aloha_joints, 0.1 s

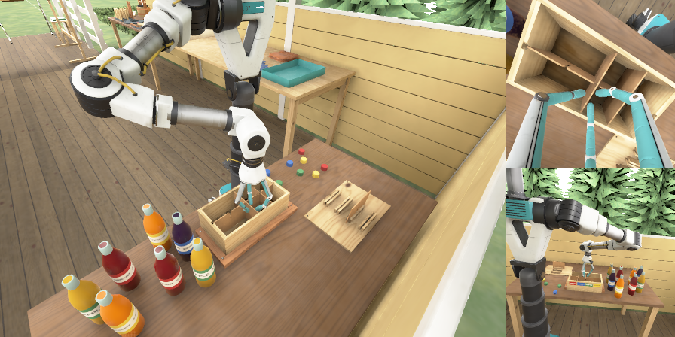R joints 60 60 -96 125 59 -73 -27, 413 -235 94, -1 1 -100, -12 99 1, 24, tips 0 -19 199, 16 9 199, -16 9 199. Torso joints 486. Base. Camera 839 -537 721, -62 44 -66, 57 82 2
[1.054, 1.044, -1.672, 2.177, 1.035, -1.283, -0.469, 0.14, 0.000, -0.019, 0.199, 0.016, 0.009, 0.199, -0.016, 0.009, 0.199, 0.486, 0.000, 0.000, 0.000]

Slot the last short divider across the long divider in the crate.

[1.095, 1.041, -1.643, 2.212, 1.086, -1.335, -0.456, 0.15, 0.000, -0.019, 0.199, 0.017, 0.009, 0.199, -0.016, 0.009, 0.199, 0.486, 0.000, 0.000, 0.000]
